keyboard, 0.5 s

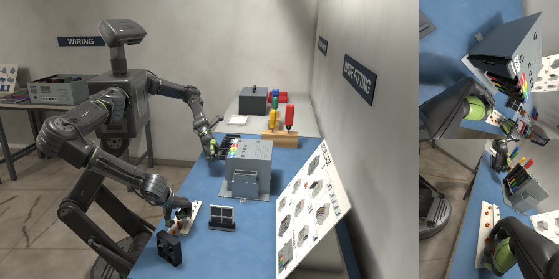R -130 661 906, 1 100 -1, 54 0 84, 9, tips 18 30 106, 18 64 108, 6 43 74, -10 40 66, -22 39 59. L 5 565 1256, -6 -4 -100, -53 -85 7, 0, tips 15 -44 124, 21 -54 125, 4 -50 125, -13 -51 121, -28 -53 109. Base. Camera 676, -1 37 93, 100 3 0

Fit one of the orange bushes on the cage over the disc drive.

R> d4 f9 w12 i1 e4 j1
